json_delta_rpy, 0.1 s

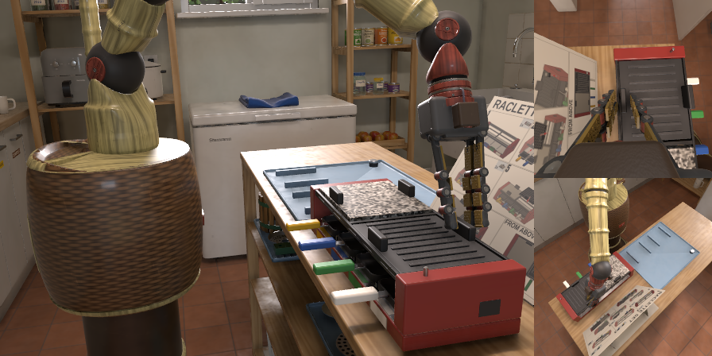R 552 -568 131, -5 -37 -93, -100 4 4, 29. Camera 112 -1204 408, 20 94 -28, 97 -22 -4

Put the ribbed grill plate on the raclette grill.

{"arm": {"position": {"x": 3.1, "y": 14.8, "z": 13.4}, "rotation": {"roll": 0.5, "pitch": -0.4, "yaw": 0.0}, "grip": 0.34}}
